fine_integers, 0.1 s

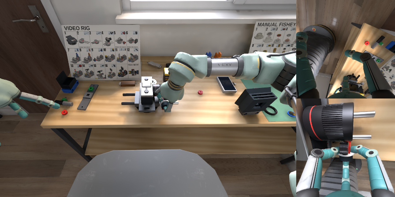R 488 -86 83, 20 12 -97, -50 -84 -21, 25, tips 0 -19 144, 17 10 145, -19 12 145. L 356 399 191, 0 0 -100, 64 77 0, 120, tips 0 6 145, 86 -49 137, -86 -49 138. Base. Head -1 49. Camera 103 0 567, 65 -1 -76, -2 -100 0
48752,-8591,8273,-28471,8057,-2338,2510,0,-1941,14410,1713,1016,14507,-1899,1174,14500,35605,39894,19087,10758,29510,44,12007,0,575,14526,8622,-4946,13734,-8588,-4916,13770,0,0,0,-181,8596

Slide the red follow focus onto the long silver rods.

48778,-7072,8359,-28437,8032,-2381,2637,0,1052,12511,-2483,-998,10507,2208,-1331,10712,35613,39888,19089,10759,29518,51,12003,0,560,14519,8685,-4960,13738,-8577,-4919,13778,-8,-1,1,-176,8596
